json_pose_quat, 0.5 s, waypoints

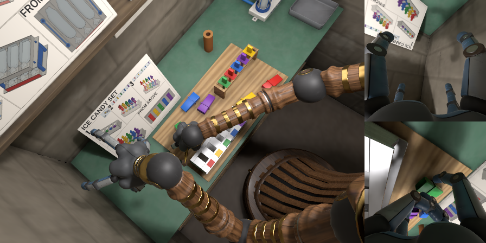R 578 321 49, 29 -3 -96, 95 -9 29, 0, tips 0 35 115, 40 0 179, 0 -7 139, -40 0 179. L 565 576 423, 59 40 -71, -80 12 -59, 195, tips 0 110 179, 110 0 179, 0 -110 179, -110 0 179. Base. Camera 271 431 1211, 31 -11 -94, -63 -77 -11
{"right": {"position": [0.578, 0.321, 0.049], "rotation": [0.109, 0.733, 0.665, 0.098], "gripper": 0.000, "thumb": [0.000, 0.035, 0.115], "index": [0.040, 0.000, 0.179], "middle": [0.000, -0.007, 0.139], "ring": [-0.040, 0.000, 0.179]}, "left": {"position": [0.565, 0.576, 0.423], "rotation": [0.375, -0.659, 0.647, -0.076], "gripper": 0.195, "thumb": [0.000, 0.110, 0.179], "index": [0.110, 0.000, 0.179], "middle": [0.000, -0.110, 0.179], "ring": [-0.110, 0.000, 0.179]}, "base": [0.000, 0.000, 0.000]}

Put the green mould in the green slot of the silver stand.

{"right": {"position": [0.580, 0.322, 0.036], "rotation": [0.108, 0.732, 0.665, 0.100], "thumb": [0.000, 0.034, 0.122], "middle": [0.000, -0.014, 0.129]}, "left": {"position": [0.565, 0.575, 0.423]}}
